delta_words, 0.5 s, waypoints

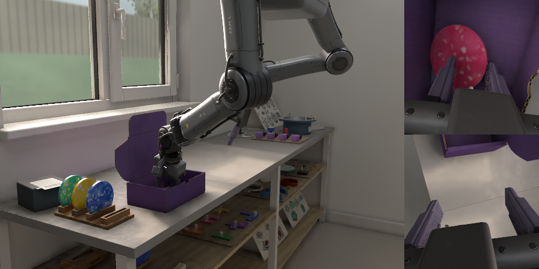R 56 244 1408, -43 89 -11, -82 -34 46, 94. L -112 395 1239, -12 92 36, 83 29 -48, 45. Base. Camera 430, 0 17 99, 100 0 0

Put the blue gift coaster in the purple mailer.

R right 0 L right 2 up 66 near 30 tipnear 2 tipright 3 close 9 B500500500
